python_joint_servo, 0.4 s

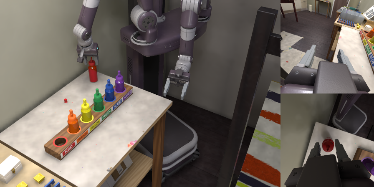R joints 108 2 54 102 -33 38 143, -88 -408 116, -26 27 -93, 68 73 2, 46. L joints -56 53 28 102 -1 -78 1, 347 -251 95, 52 -81 -27, -84 -54 1, 68. Torso joints 720. Base. Camera 1146 -1083 997, -61 49 -62, 63 78 0
right.servo_j([1.886, 0.038, 0.937, 1.777, -0.570, 0.657, 2.499])
right.gripper.move(0.046)
left.servo_j([-0.981, 0.931, 0.481, 1.786, -0.025, -1.356, 0.009])
left.gripper.move(0.068)
torso.move(0.720)
base.move(0.000, 0.000, 0.000)

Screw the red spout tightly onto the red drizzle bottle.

right.servo_j([2.009, -0.017, 0.841, 2.026, -0.647, 0.290, 1.804])
left.servo_j([-0.982, 0.932, 0.481, 1.786, -0.024, -1.355, 0.009])
